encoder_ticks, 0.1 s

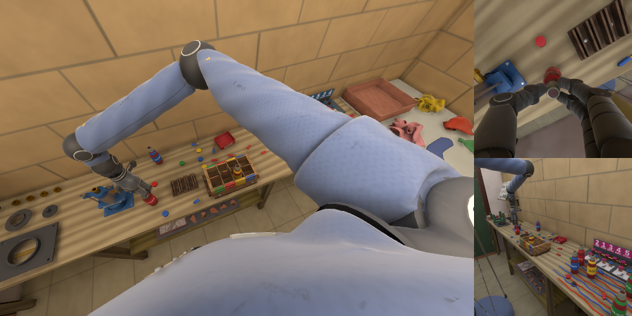R joints 85 -16 -111 87 -70 -4 -49, 530 346 965, 0 -1 -100, -46 -89 1, 18, tips 0 -23 177, 15 17 178, -15 17 179. Torso joints 926. Base. Head -15 57. Camera 125 -18 1728, 52 -14 -84, -26 -97 0
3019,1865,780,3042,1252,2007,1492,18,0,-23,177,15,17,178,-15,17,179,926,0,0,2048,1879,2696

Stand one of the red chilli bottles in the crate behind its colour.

3019,1864,780,3042,1251,2007,1492,0,0,-12,173,15,8,175,-15,10,176,926,0,0,2048,1879,2696
